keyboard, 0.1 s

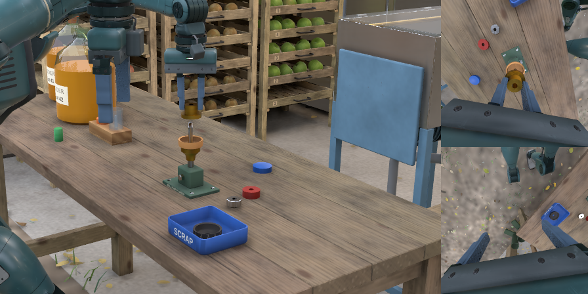R -158 295 1088, 0 100 0, 9 0 100, 110. L -60 424 1571, 1 100 0, -100 1 2, 29. Base. Camera 622, 0 32 95, 100 -1 0

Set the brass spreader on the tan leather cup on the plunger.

L> f1 x29
